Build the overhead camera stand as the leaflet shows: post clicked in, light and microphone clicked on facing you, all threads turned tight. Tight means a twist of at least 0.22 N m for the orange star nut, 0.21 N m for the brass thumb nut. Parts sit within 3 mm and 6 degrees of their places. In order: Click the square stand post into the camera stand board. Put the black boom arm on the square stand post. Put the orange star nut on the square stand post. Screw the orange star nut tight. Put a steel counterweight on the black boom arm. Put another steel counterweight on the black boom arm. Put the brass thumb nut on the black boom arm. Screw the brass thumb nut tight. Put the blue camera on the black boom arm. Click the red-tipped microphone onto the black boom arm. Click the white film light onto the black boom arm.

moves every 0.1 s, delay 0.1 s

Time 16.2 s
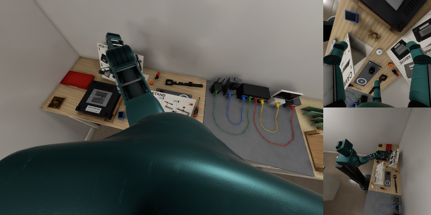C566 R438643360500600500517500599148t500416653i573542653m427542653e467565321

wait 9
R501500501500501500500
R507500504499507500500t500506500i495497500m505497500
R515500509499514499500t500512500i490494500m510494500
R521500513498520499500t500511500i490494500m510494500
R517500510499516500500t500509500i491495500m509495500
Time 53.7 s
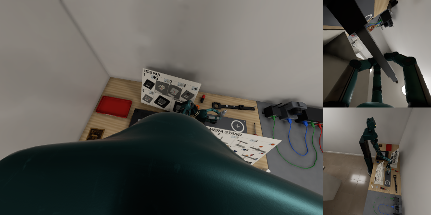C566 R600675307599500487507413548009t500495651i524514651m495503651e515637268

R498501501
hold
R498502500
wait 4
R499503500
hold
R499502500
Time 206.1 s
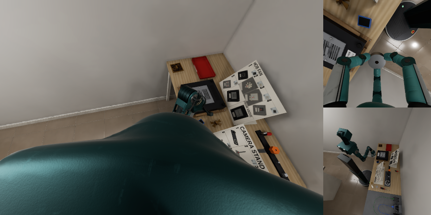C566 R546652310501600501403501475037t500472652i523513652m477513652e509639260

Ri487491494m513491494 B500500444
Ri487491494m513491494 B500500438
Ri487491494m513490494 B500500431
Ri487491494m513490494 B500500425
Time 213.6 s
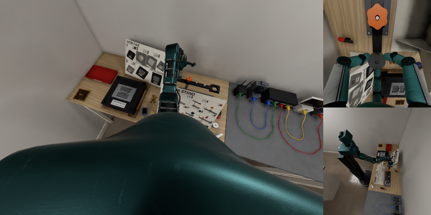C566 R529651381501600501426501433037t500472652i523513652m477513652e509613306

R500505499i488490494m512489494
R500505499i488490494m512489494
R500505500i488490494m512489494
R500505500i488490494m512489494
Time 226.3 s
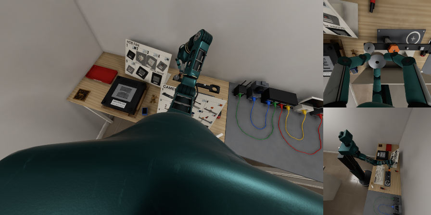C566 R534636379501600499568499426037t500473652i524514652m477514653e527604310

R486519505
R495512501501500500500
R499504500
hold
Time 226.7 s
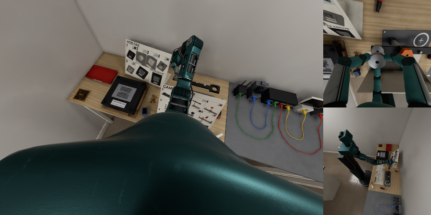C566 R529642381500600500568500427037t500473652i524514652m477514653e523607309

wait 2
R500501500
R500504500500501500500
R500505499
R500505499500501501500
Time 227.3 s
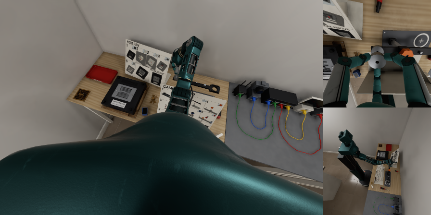C566 R529643382500600501568500426037t500473652i524514652m477514653e523607309

R500505499
R500505500
R500505500
R500505500
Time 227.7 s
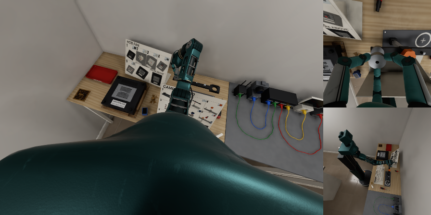C566 R529646381499600500567501426037t500473652i524514652m477514653e523608308

R500506499
R500505500
R500505500
R500505500
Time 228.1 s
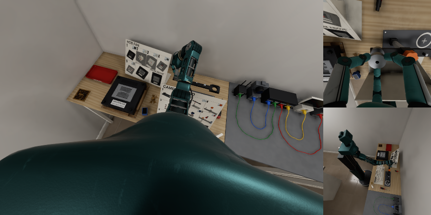C566 R529648381499600500567501426037t500473652i524514652m477514653e522609307

R500506499
R500505499
R500505500
R500505500
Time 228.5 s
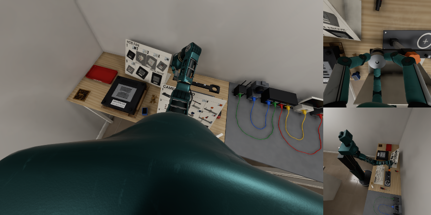C566 R529651381499600500567501426037t500473652i524514652m477514653e522610307

R500506500
R500506500
R500505500
R499504499
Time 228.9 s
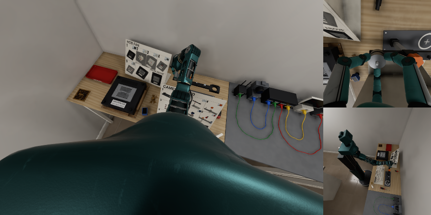C566 R529653382499600500567501426037t500473652i524514652m477514653e522610306

R499503499
R500501500
hold
hold
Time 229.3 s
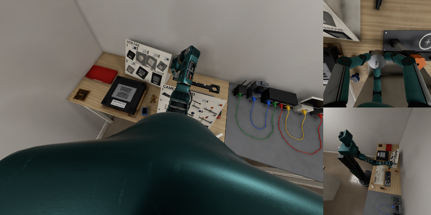C566 R529655381499600501567501426037t500473652i523514652m477514653e522611306

Rt500505498i493496497m508496497
Rt500499500i499500500m501500500
Ri501500500m499500500
Rt500499500i501501500m499501500
Rt500498500i502501500m498501500
Rt500497500i502501500m498501500
Rt500495500i504502500m495503500
Rm496502500
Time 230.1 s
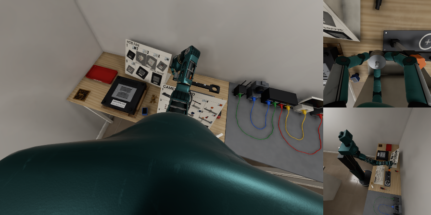C566 R529655381499600500567501426044t500469653i526515653m474515653e522611306

Rm498501499
hold
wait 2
R500489500t500502500i499499500m501499500
R500476499t500510497i488493496m511493496
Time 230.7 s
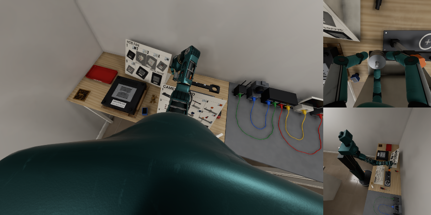C566 R529655381499600501567501426051t500466653i529517653m471517652e522611306

R504465494500502500500t500502500i498499500m501499500
R509461486500504500500t500505499i494496498m505497499
R517464473502508501500t500515494i482489491m518490492
R524472462503511501500t500502500i497498500m503498500
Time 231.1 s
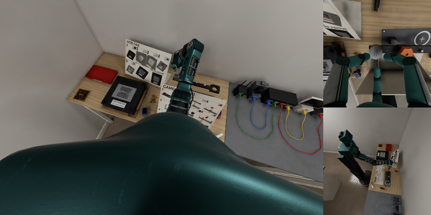C566 R530642379499600501565501424040t500471652i524514651m476514651e523610307

R529480452504515501500t500495502i506504503m495503503
R531485447504517501500
R532491443504519501500
R532495441504520501500
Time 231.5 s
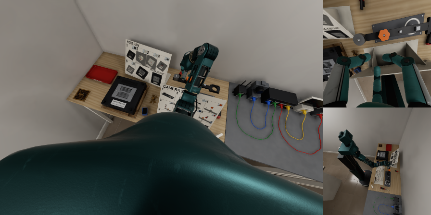C566 R541632361499600508549508413036t500472652i522513652m478513652e528619296

R531500440504522502500
R530504441504523502500
R530511442503524502500
R529519443501524503500
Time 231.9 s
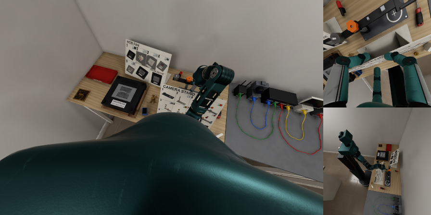C566 R554631337500599516520515403041t500471652i525514652m475514653e531628279

R527528446499524504500
R526536451497523504500
R524542455496523503500
R523546458495522503500
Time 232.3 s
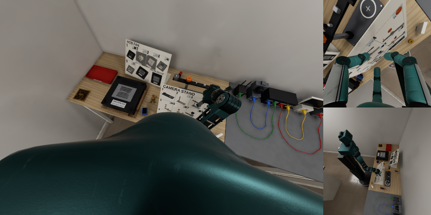C566 R566642315501599516486516402041t500471652i525514652m475514653e527636262

R522548460495520503500
R522550462495519502500
R521552464495519501500
R520553465494517501500
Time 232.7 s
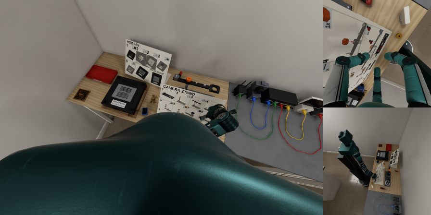C566 R575661298499600510457509410041t500471652i525514652m475514653e517640251

R518554467495516501500
R516553470495514500500
R512549476496511499500
R510542481497508499500
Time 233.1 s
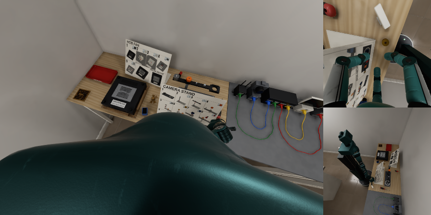C566 R582683284498600503438502422041t500471652i525514652m475514653e512641247

R506534488498505499500
R504526493498503499500
R502515497499502499500
R501505499
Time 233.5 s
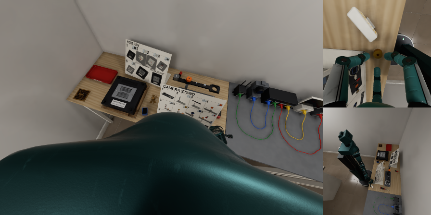C566 R585698278499600500431499428041t500471652i525514652m475514653e510641246

hold
hold
R500504500500499499500
R500509500
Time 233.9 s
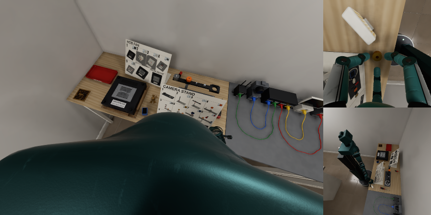C566 R585699278500600500430500428041t500471652i525514652m475514653e510641246

R500511500
R501510500
R500508500
R500507500
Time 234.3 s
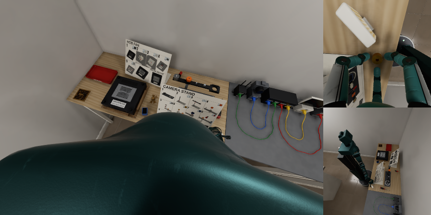C566 R586703278500600500431500428041t500471652i525514652m475514653e510641246

hold
hold
hold
Rt500504500i496498500m505497500
hold
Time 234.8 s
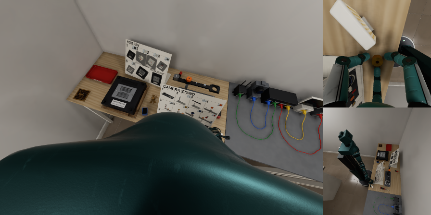C566 R586705278500600500431500428041t500471652i525514652m475514653e510641246

Rt500504500i496498500m505497500
Rt500504500i496498500m505497500
Rt500504500i496498500m505497500
Rt500504500i496498500m505497500
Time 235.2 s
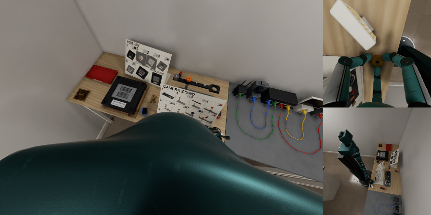C566 R586705278500600500431500428030t500476652i521512652m481511653e510641246

Rt500504500i496497500m503498499
Rt500501500i499499500
Rt500504498i494496497m508496496
Rt500508496i489493494m513493493
Rt500507497i490494495m511493495
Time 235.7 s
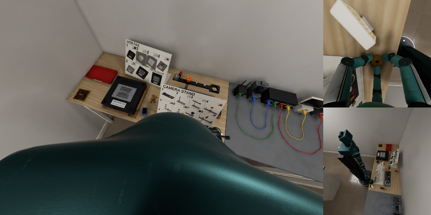C566 R586705278500600500431500428025t500479653i519511653m483510653e510641246

hold
hold
hold
R500489500
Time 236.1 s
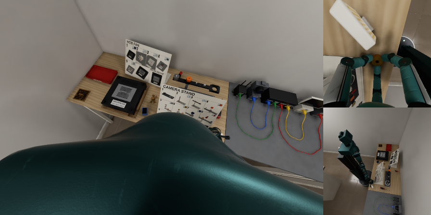C566 R586705278500600500431500428023t500479652i518510652m484509653e510641246

R500478501
R498466506501497500500
R495459512501494501500
R492452520502490501500
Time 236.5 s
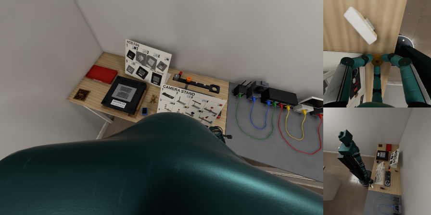C566 R585697279500600500432501427023t500479652i518510652m484509653e510641246

R490449526503487502500t500508497i488493494m512493494
R488448531504484502500t500509496i487492493m513492493
R487448533504483501500t500510496i486492493
R486449534505482501500
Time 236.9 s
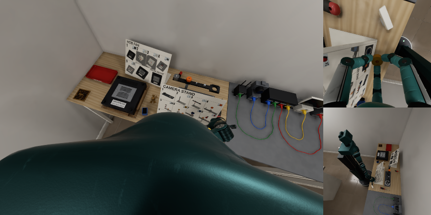C566 R581676289499600504446503416023t500479652i518510652m485509653e514640248

R485450536505481501500
R484451538505479500500
R483452539504478499500
R482454540504477499500
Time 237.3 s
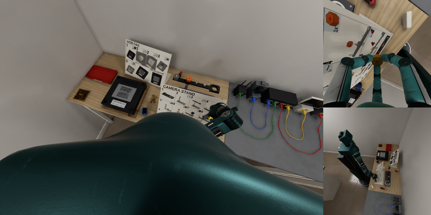C566 R575656303497599510470509405022t500480652i518510652m485509653e524638255

R481457542504477499500
R480461545504476498500
R479465548503476498500
R478471552502475498500
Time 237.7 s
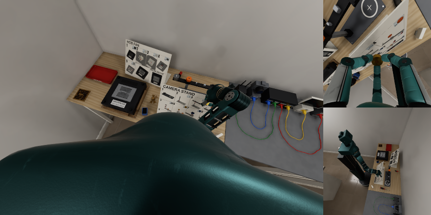C566 R567638321496599514503514401022t500480652i518510652m485509653e534631268

R477479555502474498500
R475487557501472498500
R473493557499471498500
R472499555498470498500
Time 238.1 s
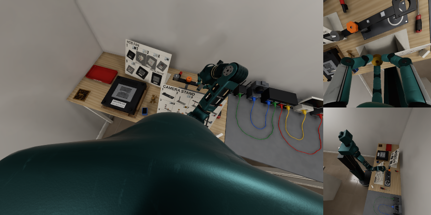C566 R558628343494599514540515410022t500480652i518510652m485509653e538622285

R471502553498470497500
R472505548498471497500
R473507543498472497500
R475509538499473497500
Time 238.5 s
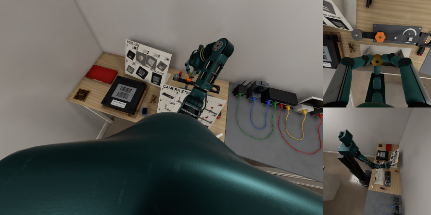C566 R546629365494600507575509434022t500480652i518510652m485509653e536610301

R476510533499474497500
R477511526499474497500
R478513519500474497500
R481515512500474497500
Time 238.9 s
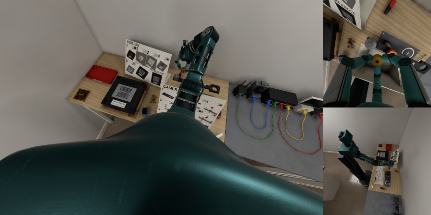C566 R535633378496600501594504467022t500480652i518510652m485509653e531596313

R485516506500477497500
R491516501500483498500
R495515499501489499500t500508496i489492494m511493494
R499510499t500507497i490493495m510494495
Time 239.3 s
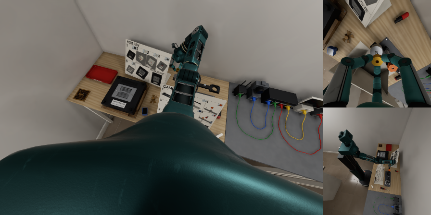C566 R529640382500600500600500499022t500480652i518510652m485509653e527589319

R500504499500498500500i491494495m509495495
Ri491494495
Rt500507497i491493495
R500500500
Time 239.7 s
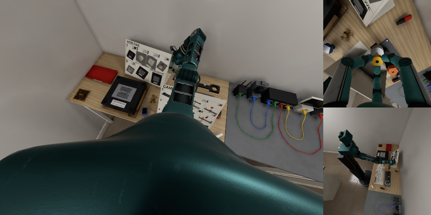C566 R529642382500600501600500504023t500479652i518510652m484509652e526589319

R500501500
R500503500500501500500
R501504499
R501504499
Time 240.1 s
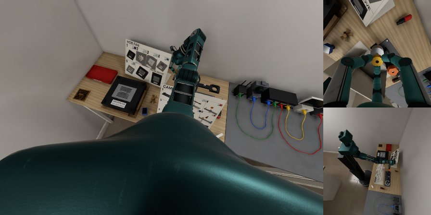C566 R529643382500600501600500503023t500479652i518510652m484509652e527589319

R501504499
R500504500
R500505500
R500505500
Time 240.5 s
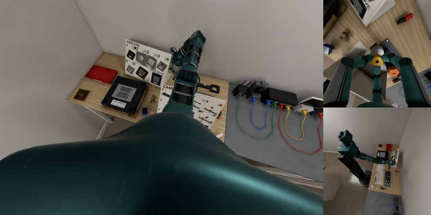C566 R529645381500600501600500503023t500479652i518510652m484509652e527589318

R500505499i491493495m509495496
R500505499i491493495
R500505500i491493495
R500506500i491493495
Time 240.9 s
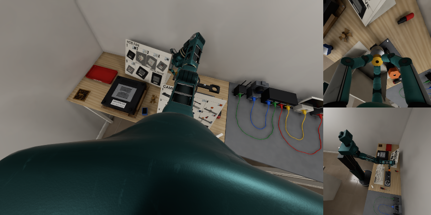C566 R529647381500600501600500503023t500479652i518510652m484509652e527590318

R500506500i491493496
R500505500i491493496
R500503500i491493496
Ri491493495
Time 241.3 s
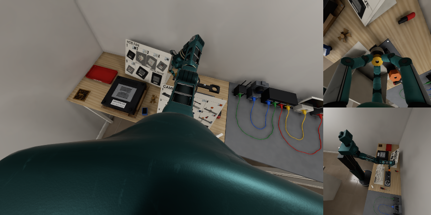C566 R529650381500600501600500503023t500479652i518510652m484509652e527590318

Ri491493495
Ri491493495
R500500500500503500500i491493495
R500500500500518499500i491493495
R500500500500533499500i491493495
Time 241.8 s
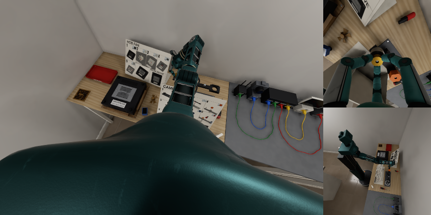C566 R529650381500600501600500502023t500479652i518510652m484509652e527590318

R500501500501542500500i491493496
R499501500501544500500t500508497i490492495m511494495
R499501500500543500500i491493495m510494495
R499502500500543500500i489492494m511493494
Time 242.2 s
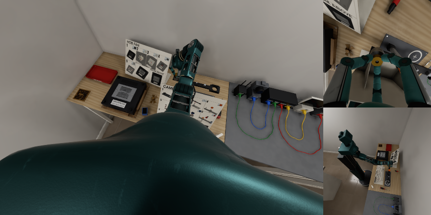C566 R529650381501600501587500450023t500479652i518510652m484509653e524605310

R500502500500543500500t500510496i488491493m512493494
R499501500500543500500i487491493m513492493
R500502500500543500500i487491493
R499502501500541499500i488491493
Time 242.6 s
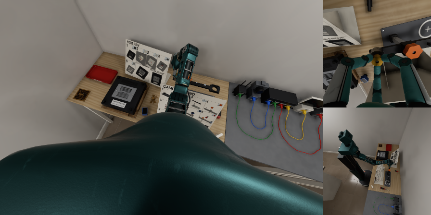C566 R529650381501600500542500409022t500480652i517510652m484509652e519613305

R499501500500526499500i488491494m513492494
R500501500500510500500i488491494
Ri487491493
Rt500507497i491493495m508495496
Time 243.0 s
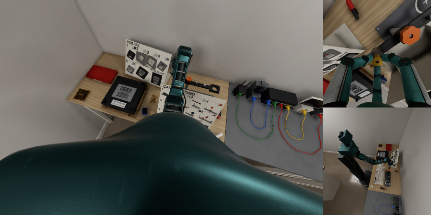C566 R528650382501600500504500400022t500480652i518510652m485509652e516616303

R500502500t500505498i493494497m507496497
Rt500502499i498498499m503498499
R500502500499498499500t500499500i501500500m499500500
R500502500500491500500t500499500
R500502500500482500500t500498500i501501500m499501500
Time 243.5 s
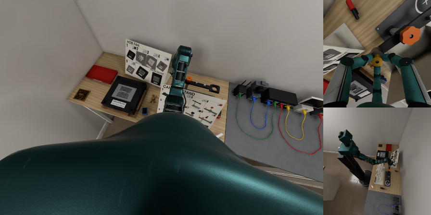C566 R528650382501600500506500400025t500478652i519511652m483510653e516615304

R501501500500469500500t500498500i501501500m498501500
R501500501499458500500
R501499501500452500500t500501500
R501499501500451501500t500500501m497502500
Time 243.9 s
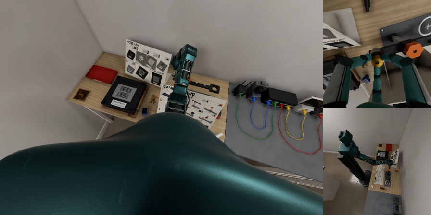C566 R529651381501600500552499415029t500476652i520512652m482511653e519613305

R501500500500450501500
R501500501500451500500t500499500
R501500501500456500500
R501499501500461501500i501500500
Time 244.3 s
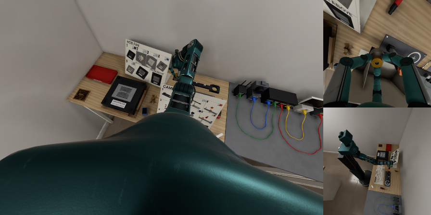C566 R529651382501600501595499468031t500476653i520512652m479512653e524602312

R501500500500468501500
R500500500500482500500
hold
hold
